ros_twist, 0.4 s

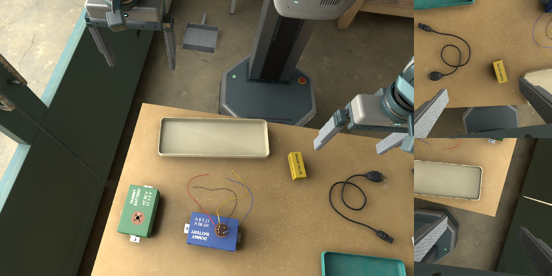R 531 -491 260, 0 0 -100, 0 -100 0, 128. L 685 -17 210, 0 0 -100, 0 -100 0, 128. Camera 942 -327 772, -41 -1 -91, -6 100 2

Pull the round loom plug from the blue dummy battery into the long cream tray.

right_twist: {linear: {x: -0.002, y: 0.000, z: -0.035}, angular: {x: 0.00, y: 0.00, z: 0.00}}
right_gripper: {position: 0.128}
left_twist: {linear: {x: -0.001, y: 0.000, z: -0.035}, angular: {x: 0.00, y: 0.00, z: 0.00}}
left_gripper: {position: 0.128}
